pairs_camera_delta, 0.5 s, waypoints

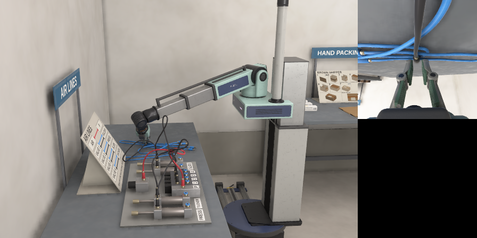R -194 125 2181, 9 53 84, -99 -3 13, 18. Base. Camera 1591, -1 -96 -28

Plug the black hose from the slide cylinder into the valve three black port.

position x=-1 y=+6 z=+2 grip=-18 | base forward=+0 left=+0 turn_left=+0.0
